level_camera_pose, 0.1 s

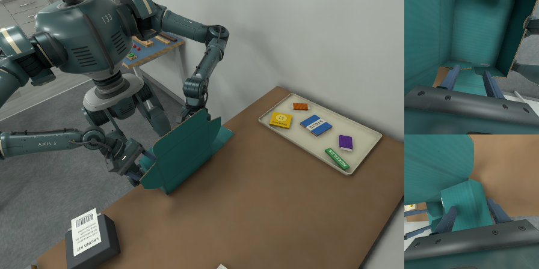R -245 587 376, 59 80 -9, -68 43 -59, 71. L -84 597 534, -8 99 -9, -66 1 75, 55. Base. Camera 1459, -8 74 66, 99 11 0
R439647344559580491432543441071 L479649383492599491434501575055 B500500500

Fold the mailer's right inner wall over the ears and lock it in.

R441654346550584479428527437057 L479652384492599493434500575056
